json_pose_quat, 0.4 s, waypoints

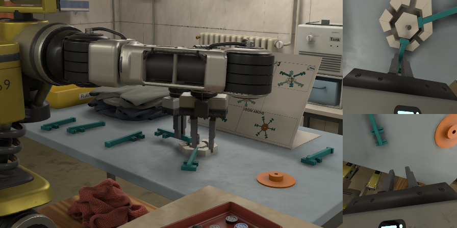R 351 -250 905, -1 0 -100, 53 -85 0, 30. L 519 -13 837, 0 1 -100, -100 -3 0, 9. Base. Camera -453 -937 1269, 69 68 -26, 70 -71 0
{"right": {"position": [0.351, -0.250, 0.905], "rotation": [0.001, -0.961, -0.278, 0.003], "gripper": 0.030}, "left": {"position": [0.519, -0.013, 0.837], "rotation": [0.003, -0.718, 0.696, 0.001], "gripper": 0.009}, "base": [0.000, 0.000, 0.000]}

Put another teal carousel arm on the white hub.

{"right": {"position": [0.351, -0.250, 0.906]}, "left": {"position": [0.519, -0.013, 0.833], "rotation": [0.004, -0.718, 0.696, 0.001], "gripper": 0.000}}
